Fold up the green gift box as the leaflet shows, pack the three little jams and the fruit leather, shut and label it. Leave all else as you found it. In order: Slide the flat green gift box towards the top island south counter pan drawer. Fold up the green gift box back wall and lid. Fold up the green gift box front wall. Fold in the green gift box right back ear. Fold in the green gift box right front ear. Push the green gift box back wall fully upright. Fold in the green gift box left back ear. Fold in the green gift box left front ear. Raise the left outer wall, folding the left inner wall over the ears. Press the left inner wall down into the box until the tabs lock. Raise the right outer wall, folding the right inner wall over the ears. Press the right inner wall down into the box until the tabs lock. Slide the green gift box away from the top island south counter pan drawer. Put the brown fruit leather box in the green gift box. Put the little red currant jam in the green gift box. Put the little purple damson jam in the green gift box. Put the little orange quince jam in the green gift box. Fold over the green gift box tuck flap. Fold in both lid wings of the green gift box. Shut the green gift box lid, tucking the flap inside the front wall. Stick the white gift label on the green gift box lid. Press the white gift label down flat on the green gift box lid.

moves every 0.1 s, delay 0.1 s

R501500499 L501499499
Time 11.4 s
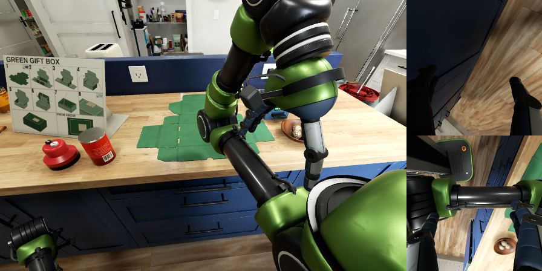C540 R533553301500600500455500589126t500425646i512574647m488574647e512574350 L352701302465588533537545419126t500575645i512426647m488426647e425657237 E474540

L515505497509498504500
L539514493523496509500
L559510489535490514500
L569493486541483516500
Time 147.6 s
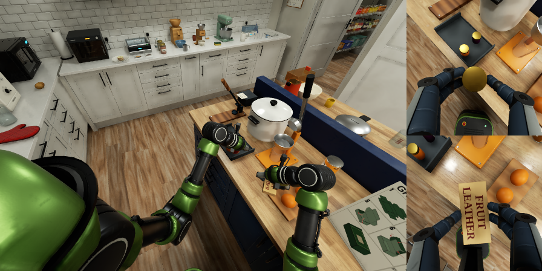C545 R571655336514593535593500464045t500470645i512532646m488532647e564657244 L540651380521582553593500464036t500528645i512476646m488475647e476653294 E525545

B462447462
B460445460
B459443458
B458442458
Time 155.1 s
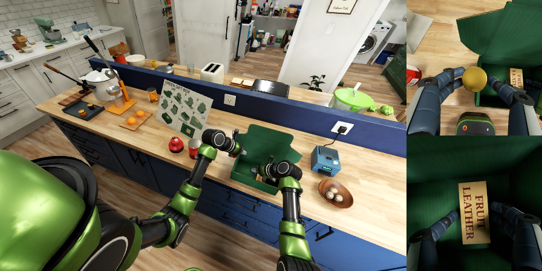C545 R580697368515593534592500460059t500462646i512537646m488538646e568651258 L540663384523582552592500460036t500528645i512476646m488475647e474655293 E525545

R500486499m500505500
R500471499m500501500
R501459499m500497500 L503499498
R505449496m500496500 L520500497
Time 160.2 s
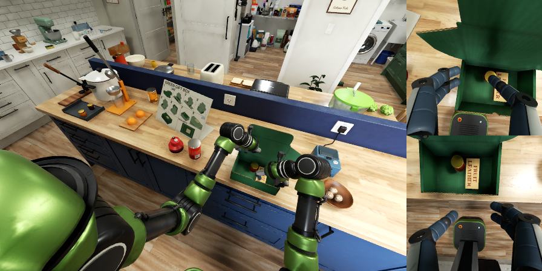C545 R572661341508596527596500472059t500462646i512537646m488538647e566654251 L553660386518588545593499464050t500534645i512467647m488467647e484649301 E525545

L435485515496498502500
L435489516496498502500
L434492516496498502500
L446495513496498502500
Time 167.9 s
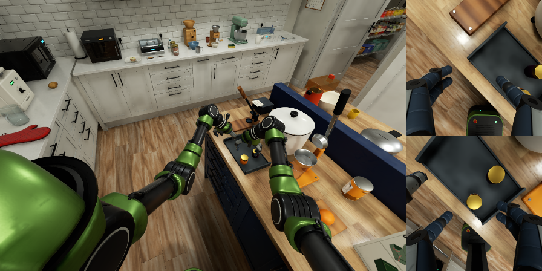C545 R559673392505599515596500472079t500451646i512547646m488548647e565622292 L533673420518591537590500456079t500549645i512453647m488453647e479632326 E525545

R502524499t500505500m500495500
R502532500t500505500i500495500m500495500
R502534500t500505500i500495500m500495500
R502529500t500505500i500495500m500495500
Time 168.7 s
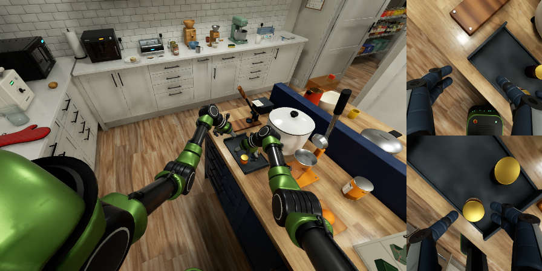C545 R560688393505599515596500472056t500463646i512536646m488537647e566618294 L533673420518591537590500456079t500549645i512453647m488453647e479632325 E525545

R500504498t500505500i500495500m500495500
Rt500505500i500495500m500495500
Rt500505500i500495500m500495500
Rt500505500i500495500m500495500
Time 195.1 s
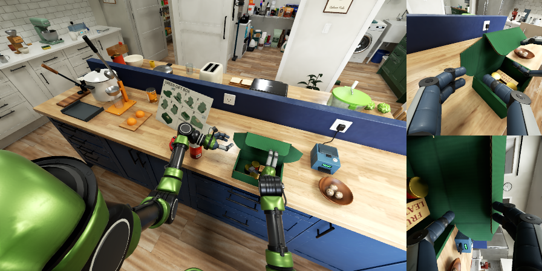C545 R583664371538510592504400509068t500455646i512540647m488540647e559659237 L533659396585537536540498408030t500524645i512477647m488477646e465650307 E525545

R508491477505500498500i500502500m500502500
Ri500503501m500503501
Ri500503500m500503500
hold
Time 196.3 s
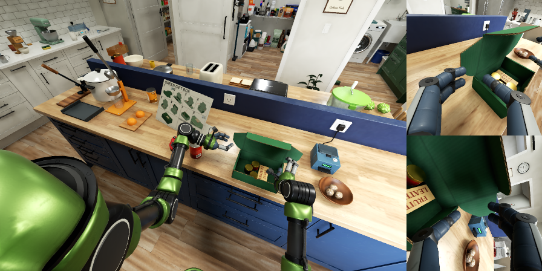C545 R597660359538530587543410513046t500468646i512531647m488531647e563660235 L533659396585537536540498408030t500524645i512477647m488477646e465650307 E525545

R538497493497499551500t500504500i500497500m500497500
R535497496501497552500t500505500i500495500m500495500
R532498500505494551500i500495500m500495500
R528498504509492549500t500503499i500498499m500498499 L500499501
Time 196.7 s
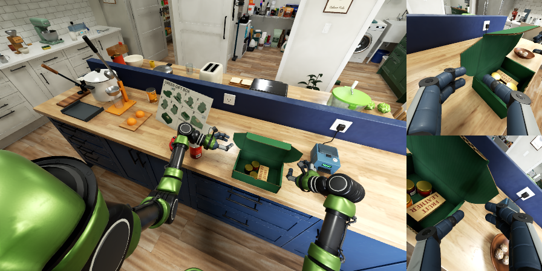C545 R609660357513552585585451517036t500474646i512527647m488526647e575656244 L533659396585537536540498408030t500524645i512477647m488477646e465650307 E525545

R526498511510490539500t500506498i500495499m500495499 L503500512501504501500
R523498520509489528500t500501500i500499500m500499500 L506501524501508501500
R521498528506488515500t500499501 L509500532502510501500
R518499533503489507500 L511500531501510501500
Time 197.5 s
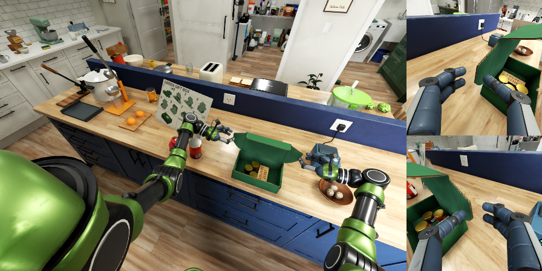C545 R622660370467538586593500535029t500476646i512523646m488523646e599637262 L538660408589538525527500404030t500524645i512477647m488477646e468635325 E525545

R481498510500505500500 L518498490500495500500
R479499509500508499500 L518499489500492500500
R481501508500519499500 L516500491500481500500
R484501505500532500500 L512501490500468500500
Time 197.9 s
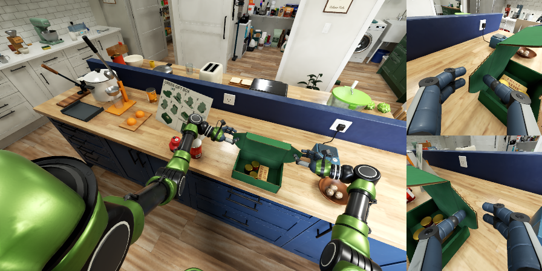C545 R617659375471538588595499531029t500476646i512523646m488523646e596639264 L544660407588538530532501405030t500524645i512477647m488477646e471638322 E525545

R486499498499539501500 L507500487499459501500
R487496492498539501500 L502497484498456501500
R487496490497537501500 L500496484497457502500
R488497492497536501500 L501497485497458502500m500501500
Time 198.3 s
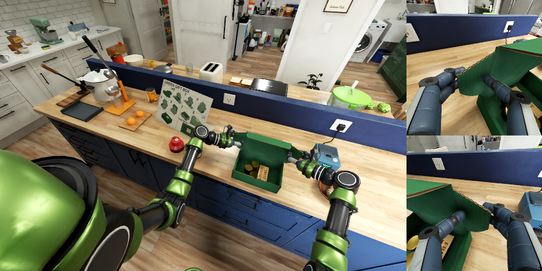C545 R613660376507541591600500493030t500476646i512523646m488523646e581651252 L547661404568541561567501426031t500524645i512477647m488476647e471651302 E525545

R488498493497534502500 L503497486496460501500
R486497494497529502500m500498500 L504497486496462501500t500499500
R483497493496519502500 L506496483496473500500m500503499
R481497493496510503500 L507496481496485500500
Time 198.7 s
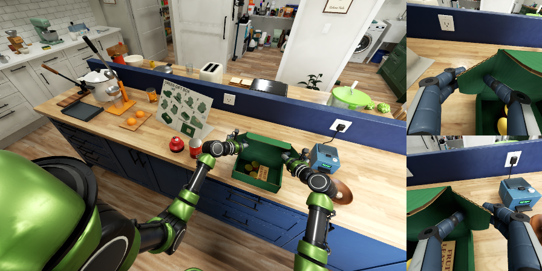C545 R610660374540545580589500455031t500476646i512523646m488525647e570656244 L547660401532546583593500464032t500525646i512477647m488475647e472657288 E525545

R481498494496504503500m500496499 L509497480496495501500m500504499
R481499496496501503500m500495499 L510499482495499501500m500505499
R482499499495500503500 L511499485495500502500m500505499
R483499502495500503500m500494499 L512499488495500502500m500506499
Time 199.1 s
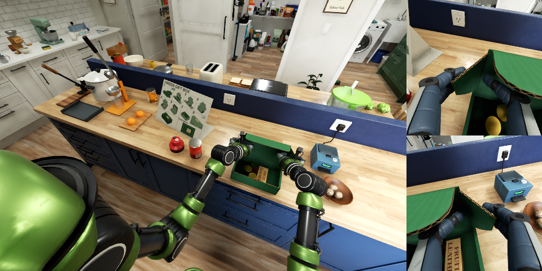C545 R604659372546550574585500447031t500476646i512523646m488526647e567657243 L550660395521550584597500476031t500524646i512477647m488475647e473657284 E525545

R485499504495500503500m500494498 L514499491495500502500
R487499505495500503500m500493498 L514499493495500501500
R491500504m500493498 L510500495m500507498
R495500502m500493498 L505500497
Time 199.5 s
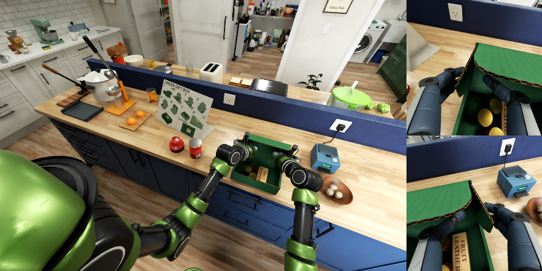C545 R599659373544555571585500447031t500476646i512523646m488525647e566657245 L554659392519555581597500477031t500524646i512477647m488475647e476657286 E525545

hold
R498500500500499500500 L500500499499500500500
Lm500505499
Rm500495499
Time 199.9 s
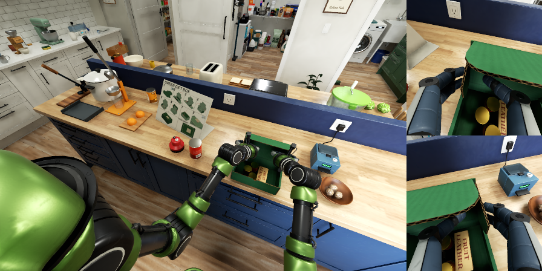C545 R598659373544557570585500447030t500476646i512523646m488523646e566656246 L556659391519556580597500477030t500524646i512477647m488477646e477656286 E525545

hold
Rm500495500
Rt500504500i500497500m500498500 Lt500497500i500504500m500502500
Rt500506499i500496500m500501500 Lt500495500i500505500m500500501
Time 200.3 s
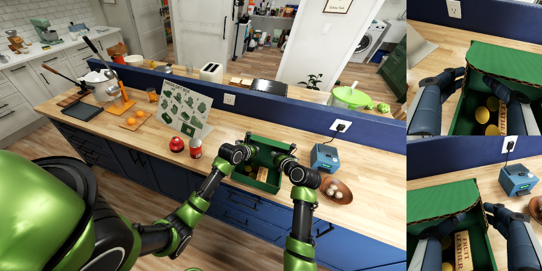C545 R598659373543557570585500447029t500476646i512523646m488522646e566656246 L556660391519557580597500477029t500524646i512477647m488478646e477656286 E525545

Rt500506500i500496500 Lt500495500i500505500m500499500
Rt500505500i500501500m500501500 Lt500495500i500500499
Rt500505500i500501500 Lt500495500i500500499
Rt500505500i500500499 Lt500495500
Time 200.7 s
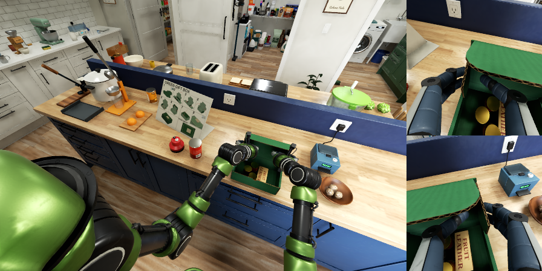C545 R598659373543557570585500447023t500482646i512521647m488524646e566656246 L556660391519557580597500477024t500519646i512479647m488477647e477656286 E525545

Rt500505500i500499500 Lt500495500
Rt500505500i500499500m500499500 Lt500495500i500501500m500501500
Rt500505500i500499500 Lt500495500m500501500
Rt500505500i500499500m500499500 Lt500495500
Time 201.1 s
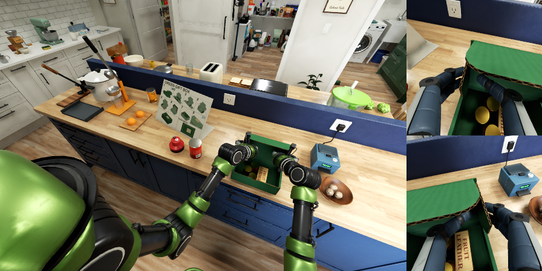C545 R598659373543557570585500448019t500488646i512523647m488526647e566656246 L556660391519557580597500477019t500512646i512478647m488476647e477656286 E525545

Rt500505500 Lt500495500m500501500
Rt500502498i500497499m500496499 Lt500499499i500503499m500502499
Rt500505497i500493498m500493498 Lt500496497i500506498m500505498
Rt500508495i500490497m500489497 Lt500493495i500509497m500509497
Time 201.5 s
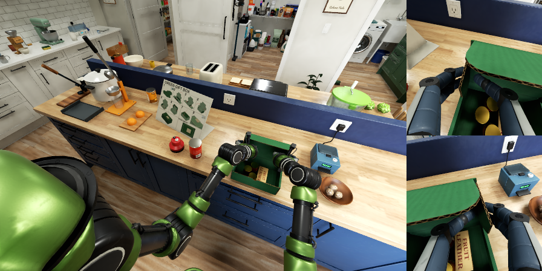C545 R598659373543557570585500448013t500494645i512523647m488526647e566656246 L556660391519557580597500477014t500507645i512477647m488475647e477656286 E525545

Rt500508495i500490497 Lt500491495i500511497m500510497
Rt500506497i500491498m500491498
Lt500496499m500506499
Ri500493498 Li500507498
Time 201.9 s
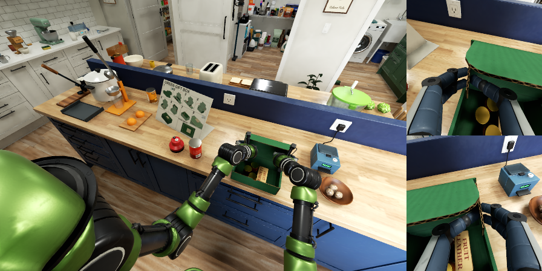C545 R598660373543557570585500447000t500501640i512517645m488518645e566656246 L556660391519557580597500477000t500500640i512483645m488482645e477656286 E525545

Rt500504499 Lt500497499m500505499
Ri500493498 Lt500496499i500508498
Rm500494499 Lm500506499
Rt500504498i500492497m500494498
Lt500495498i500509497m500507498
Rm500493498
Rt500505498i500492498
hold
hold
Ri500491497 Lt500495497
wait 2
R498501492503500499500 L494501493503501498500
R496504484506501498500 L489504487506502497500
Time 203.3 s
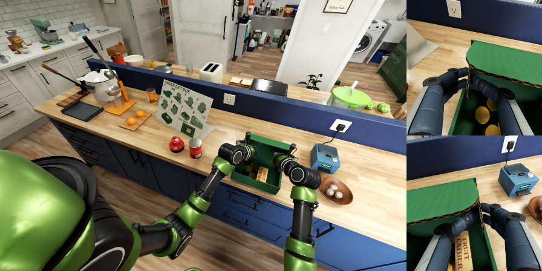C545 R598660373543557570585500447000t500502642i512517646m488518646e566656246 L556660391519557580597500477000t500499642i512483646m488483645e477656286 E525545

R494507479510501497500 L486508482509502495500
R492510478512500497500 L488510479510501494500
R491512480513499497500 L490512480511500493500
R492514481513499496500 L492514481511500493500
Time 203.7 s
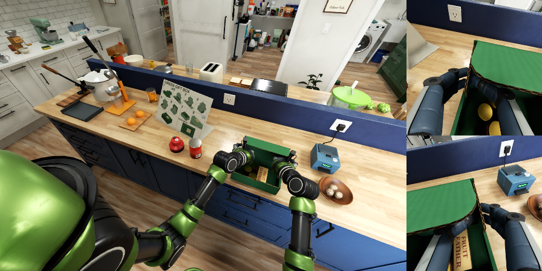C545 R597661368545549575585503447000t500501642i512516646m488518646e564659237 L552662387523549584597497475000t500499641i512484646m488483646e471659279 E525545

R493515484513500496500 L493516484511501493500
R493516485512500496500 L493517486511501493500
R494516487511499497500 L494517487510501494500
R496516489510499497500 L494516489509501494500i500507498m500508497
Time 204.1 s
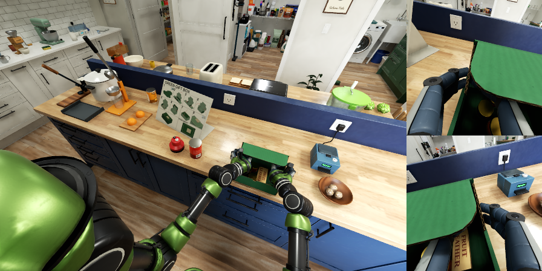C545 R594666363546535581585507448000t500501642i512515645m488518646e561661226 L550666382527535590596493474000t500499641i512485645m488483646e464661270 E525545

R497515490509499498500 L495515491508501495500
R499515492508499498500t500506497i500493498m500491497 L495515493508501496500
R499514493508499497500 L496514495508500496500
R499513494508500497500 L496513496508500496500
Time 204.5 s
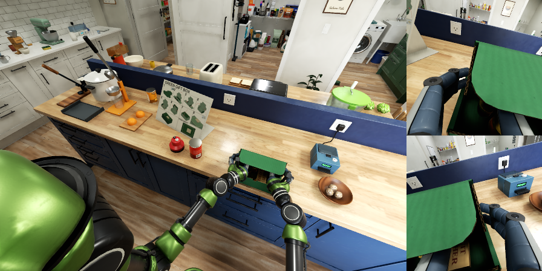C545 R593670360546524585586510450000t500501642i512515645m488518646e559662220 L549671379530524592595490472000t500499642i512485645m488483646e460662265 E525545

R499512495508500497500 L497512496508500496500
R500510496508500497500 L497511497507500496500t500494497i500505499m500509497
R501507498i500495499 L498507498505500497500
R501504499
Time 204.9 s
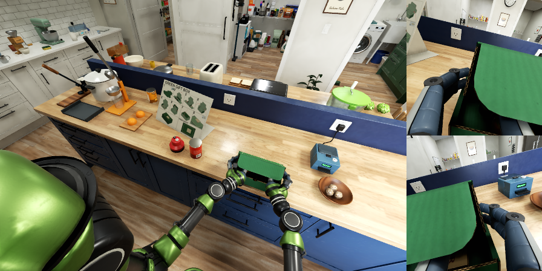C545 R593674358547514587587511452000t500501642i512515645m488518646e559662218 L548674377531514594595488471000t500499642i512486645m488482646e459662264 E525545

hold
hold
R501501500500500500500
hold
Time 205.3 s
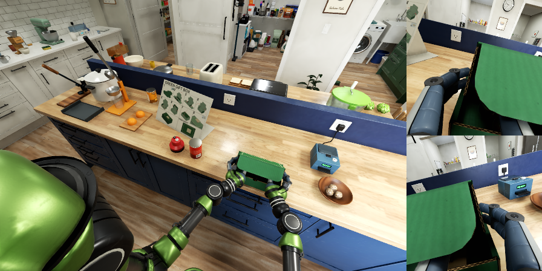C545 R593674358547511588587512452000t500501642i512514645m488518646e558662218 L547675377531511594595488470000t500500642i512486645m488483646e459662264 E525545

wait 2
Lt500497499i500502500m500504499
Lt500499500i500501500m500501500
Lt500501500i500499500m500499500
Lt500503500i500497500m500497500
Lt500504500i500496500m500496500
Lt500512501i500494500m500494500
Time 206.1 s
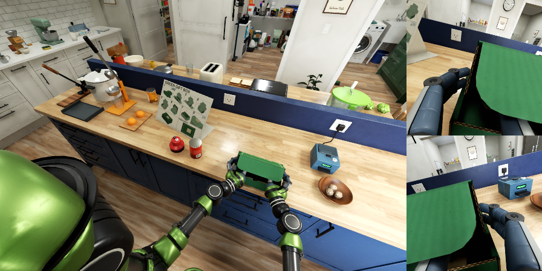C545 R593674358547511588587512452000t500501642i512515645m488518646e558662218 L547675377531511594595488470003t500502642i512484646m488480646e459662263 E525545

Lt500516502i500497500m500497500
Lt500513502i500500501m500501500
Lm500504500
Lt500503501m500504500
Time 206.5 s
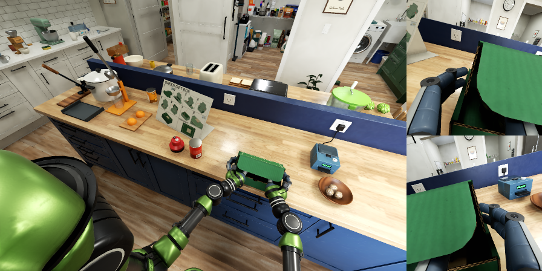C545 R593674358547511588587512452000t500501642i512515645m488518646e558662218 L547675377531511594595488470021t500517644i512480646m488478646e459662263 E525545

Lt500502501
hold
Rt500508496i500496499 L497500493500501500500
L492500483500504500500
L488500474500507500500
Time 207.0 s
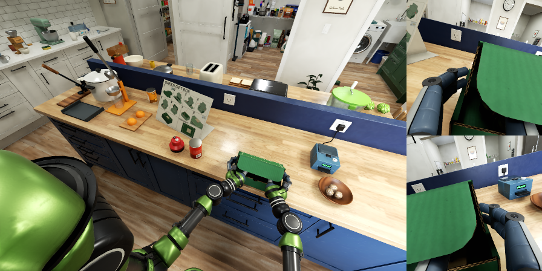C545 R593674358547511588587512452000t500501642i512515646m488518646e558662218 L547675377531511594595488470021t500520645i512481647m488481646e458662263 E525545

L485499470500511500500
L479494479497515498500
L469486497494520496500
L461478514490523496500
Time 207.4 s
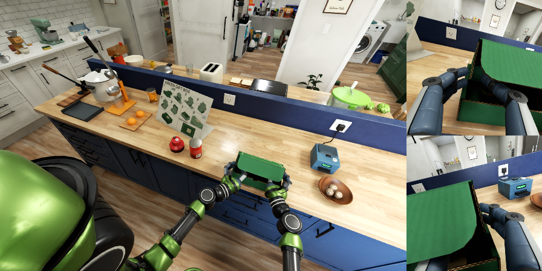C545 R593674358547511588587512452000t500501642i512515646m488518646e558662218 L543675368542512590591487460021t500520645i512481647m488481646e453661256 E525545

L457472524488524498500
L469470528485525501500
L492471531483526506500
L517474534482524510500
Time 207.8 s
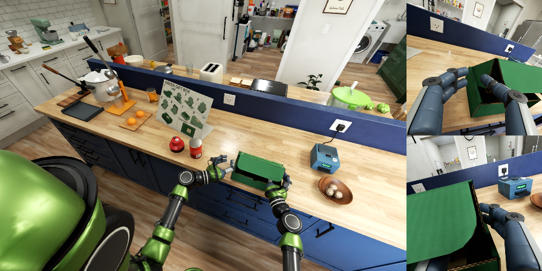C545 R593674358547511588587511452000t500501642i512515646m488518646e559662218 L531667374565521573576477439021t500520645i512481647m488481646e457662261 E525545

L534478536483521513500
L544481534484518515500
L550483530484516518500
L551486520485513518500
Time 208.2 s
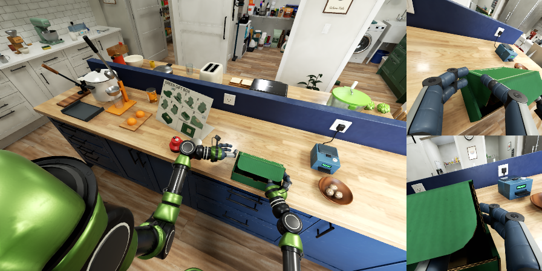C545 R593674357547511588587511452000t500501642i512515646m488518646e559662217 L539660385577542548561472426021t500520645i512481647m488481646e464657289 E525545

L549490505488509516500
L545496491492506512500
L541500482
L537504478498501503500
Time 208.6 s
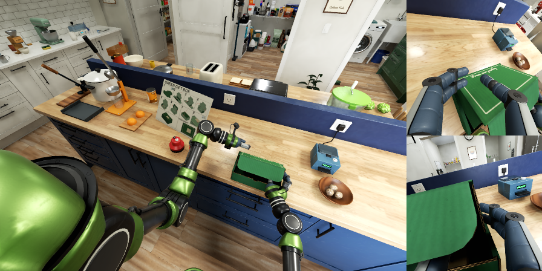C545 R593674357547511588587511452000t500501642i512515646m488518646e558662217 L555657389572562530557471423021t500520645i512481647m488481646e475648307 E525545

L534508476
L527510476
L516512479
L505512483
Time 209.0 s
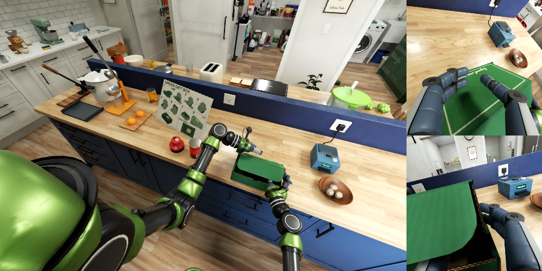C545 R593674357547511588587511452000t500501642i512515646m488518646e558662217 L567660381571565529557471423021t500520645i512481647m488481646e479649304 E525545

L499511487
L497508490
L498504494
L499502497
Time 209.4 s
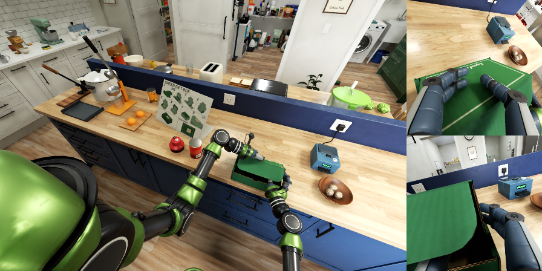C545 R593674357547511588587511452000t500501642i512515646m488518646e558662217 L569663377571564529557471423022t500520645i512481647m488481646e478651300 E525545

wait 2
Rt500504498i500498500m500495498
Rt500499500i500499500m500499500
Rt500498500i500501500m500501500
Rt500497500i500503500m500503500 Lm500501501
Rt500497500i500504500m500504500
Rt500488501i500506500m500506500
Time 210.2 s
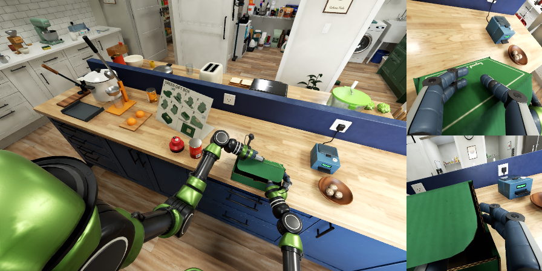C545 R593675357547512588587512452002t500499642i512516646m488520646e558662217 L568664376571564529557472423021t500520645i512481647m488481646e478651300 E525545

Rt500484502i500504500m500503500
Rt500486502i500500501m500499500
Rt500491502i500498500m500496500
Ri500498500m500495500
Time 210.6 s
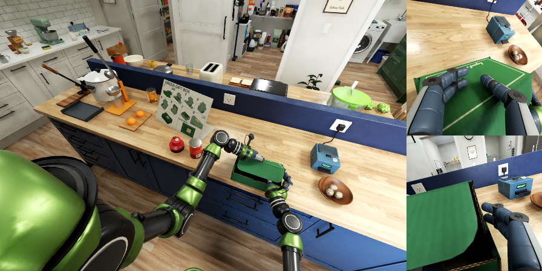C545 R593675357547512588587512452021t500484644i512521646m488524647e558662217 L568664376571564529557472423021t500520645i512481647m488481647e478651300 E525545

hold
Lm500500499
R497499493500498500500
R493499482500495500500
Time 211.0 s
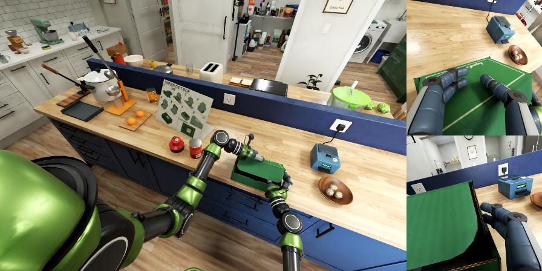C545 R593675357547512588587512452022t500481645i512519646m488520647e558662217 L568664376571564529557472423021t500520645i512481647m488481647e478651300 E525545

R489499471500492500500
R487499465500490500500
R485499461501489500500
R483500457501488500500
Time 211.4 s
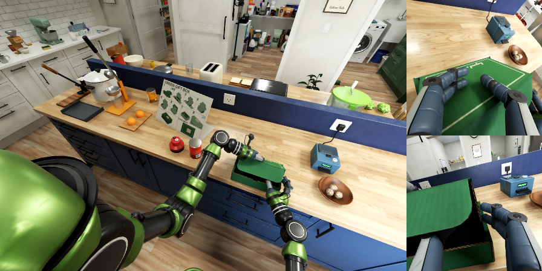C545 R590675350540512591590512459022t500480645i512519646m488520647e556661210 L568664376571564529557472423021t500520645i512481647m488481646e478651299 E525545

R480494464498489499500 Lm500500501
R476483479493490498500
R473473497489492498500
R470467509488495498500
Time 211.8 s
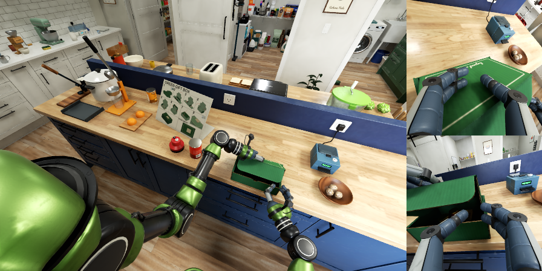C545 R584673338528514595595510471022t500480645i512519646m488519647e551660201 L568664376571564529557472423022t500520645i512481647m488481647e478651300 E525545

R467466515488497497500
R464467518489498497500
R462473520491499498500 L499502497
R462484521493499499500 L498504493500499500500
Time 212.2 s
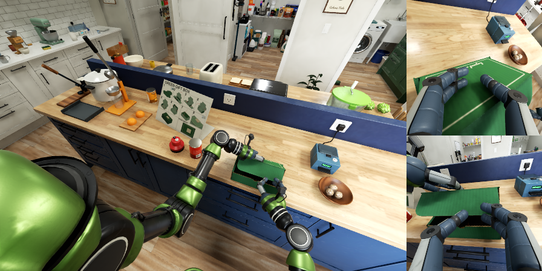C545 R573662342524526594597503475022t500480645i512519646m488519647e554661203 L568664376571564529557472423021t500520645i512481647m488481647e478651300 E525545

R462496522495500499500 L497506491
R463505522 L497505492
R471511519 L498504494
R484513515 Lm500501499
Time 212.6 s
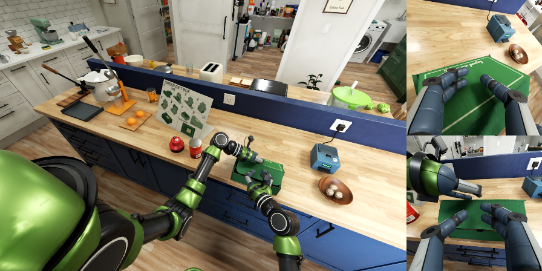C545 R560660350524532591597500474022t500480645i512519646m488519647e557661210 L568665375571564530558472423022t500520645i512481647m488480647e477652297 E525545

R494513509502499500500
R499512505505499499500 L500501497
R501513503508499498500 L500501497
R502513502510500498500 L499501497
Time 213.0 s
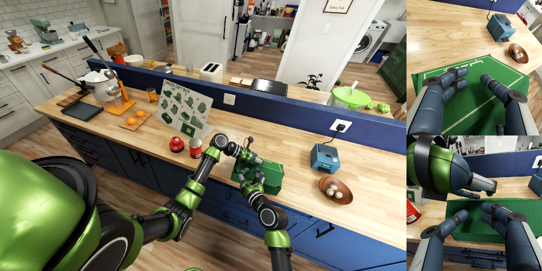C545 R556664354524531592597500475022t500480645i512519646m488519647e558662213 L568666374571564530558472423022t500520645i512481647m488481646e477653297 E525545

R502513503510500498500 L499501497
R502512503510500497500 L499501497
R502512504510500497500 L499501498m500502500
R503511505510500497500 L499501498
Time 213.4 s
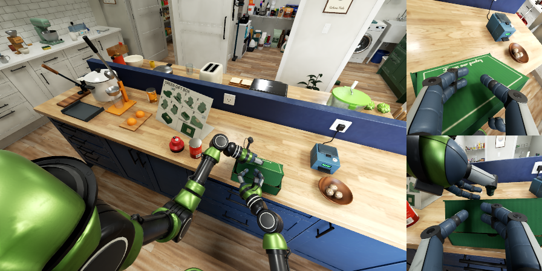C545 R556668356524519595597500475021t500480645i512519646m488519646e558662212 L567666374571564529558472423022t500520645i512481647m488480647e477653297 E525545

R503511506509500498500 L499501498
R504509506508500498500 L499501498
R503507506506500498500m500502501 L500501498m500502499
hold
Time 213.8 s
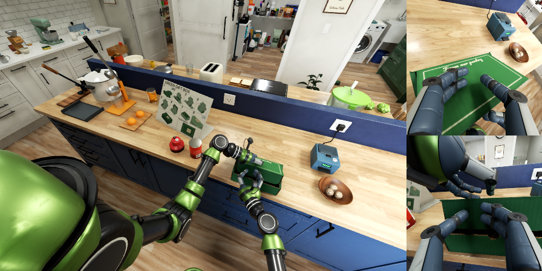C545 R557672357525508597597500475021t500480645i512519646m488518646e558662213 L567667373571564529558472423022t500520645i512481647m488480647e476653296 E525545

hold
R501500501500500500500i500501501 Lm500503499
Rm500503501
hold
Ri500502502m500504502
R501503499 L499503496
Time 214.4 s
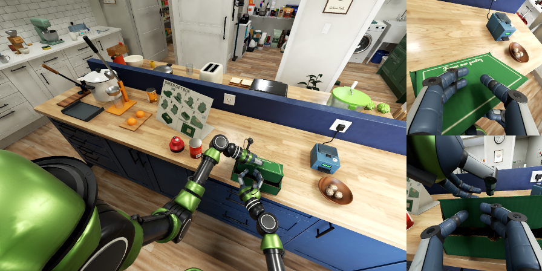C545 R558672358525505597597500475020t500480645i512518646m488517646e558662214 L568667373571564530558472423022t500520645i512481647m488480647e477653296 E525545

R501506497m500504502 L499505494500499500500m500504499
R501509497500499500500m500504501 L498508492
R500510498i500504502m500504501 L498509492
R500510499 L498510493499500500500
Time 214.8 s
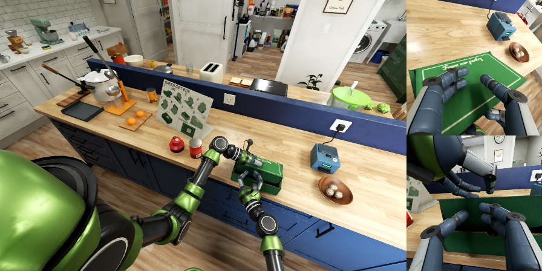C545 R558675357525505597597500475020t500480645i512516646m488519647e558662213 L567668372571564531558472424022t500520645i512481647m488480647e476654295 E525545

R500508499i500506502 L498511493
R498504495 L498510494m500505499
R496498491i500507502m500499499 L499509495
R494492486i500508502 L499509494
